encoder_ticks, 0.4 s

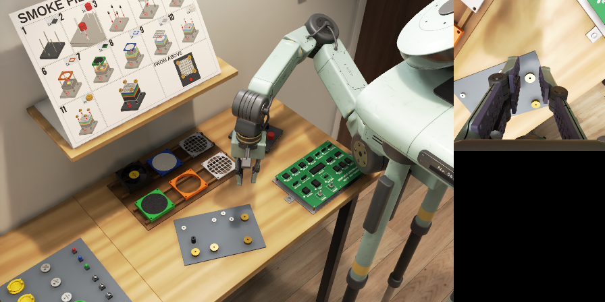R joints 20 110 -73 132 -64 89 -21, 434 257 120, 0 -1 -100, -71 -71 0, 23. Torso joints 609. Base. Camera -254 884 1164, 54 -44 -71, -62 -78 1
2276,3294,1215,3546,1314,3063,1812,23,609,0,0,2048

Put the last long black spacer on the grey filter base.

2145,3250,1181,3534,1183,3019,1805,23,608,0,0,2048
